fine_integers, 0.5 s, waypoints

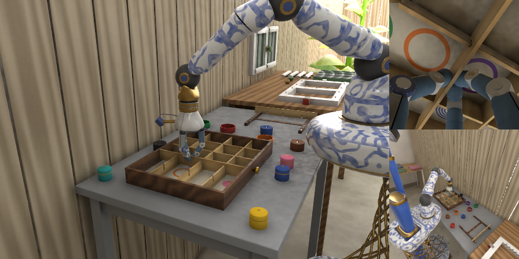R 586 133 46, -1 3 -100, -28 -96 -2, 0, tips 0 -11 146, 5 3 145, -5 4 145. Base. Camera 343 1056 458, 22 -92 -32, -97 -23 -2
58569,13318,4600,-30829,4466,183,0,0,-1058,14554,516,349,14518,-491,356,14545,0,0,0

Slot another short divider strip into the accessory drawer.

58567,13321,3639,-30829,4469,187,0,0,-1165,14557,622,348,14520,-594,356,14547,-2,12,0
